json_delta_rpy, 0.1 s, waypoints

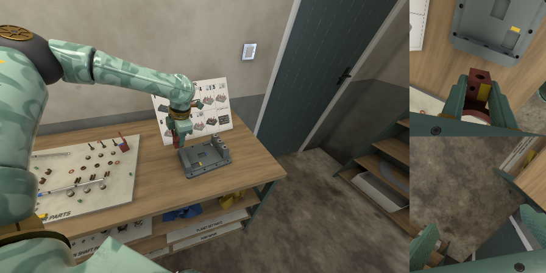R 517 -371 480, 0 0 -100, 0 100 0, 110. L 466 263 163, 0 16 -99, -64 -76 -12, 28. Base. Camera 136 28 527, 70 27 -66, 36 -93 0

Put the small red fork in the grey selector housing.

{"right": {"position": {"x": -0.6, "y": 2.7, "z": 1.0}, "rotation": {"roll": -0.2, "pitch": -0.2, "yaw": 0.0}}, "left": {"position": {"x": -0.3, "y": 2.2, "z": 0.5}, "rotation": {"roll": -0.4, "pitch": -0.1, "yaw": 0.8}, "grip": 0.00}, "base": {"forward": -13.2, "left": -17.0, "turn_left": -5.5}}
